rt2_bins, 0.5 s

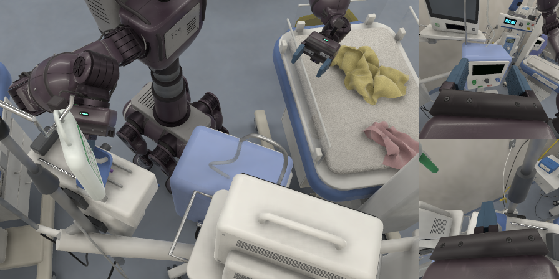R 440 -654 822, 40 -79 -47, -89 -45 -1, 0. L 627 0 614, -1 -100 0, -100 1 0, 75. Camera 829 -775 1507, -28 39 -88, 80 60 1

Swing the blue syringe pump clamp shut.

0 123 157 98 128 128 128 255 128 128 128 128 128 128 51
